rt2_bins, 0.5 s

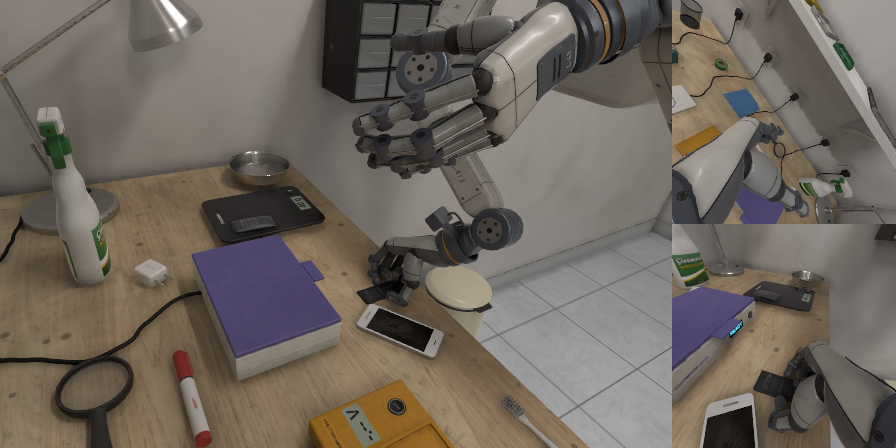R 315 -73 897, 51 0 -86, -1 -100 -1, 19, tips 17 20 107, 18 63 108, 6 44 70, -10 40 62, -21 39 56. L 459 71 1285, 58 -77 -27, -65 -63 42, 96, tips 15 12 123, 21 -106 124, 4 -106 125, -13 -107 122, -28 -104 102. Camera 673 358 1365, -44 -73 -52, -87 48 7

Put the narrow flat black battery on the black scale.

0 129 125 141 127 125 130 245 128 128 128 128 128 128 128 128 125 128 129 126 127 129 126 128 128 128 128 128 128 0 128 128 128 128 128 128 128 128 128 128 128 128 128 128 128
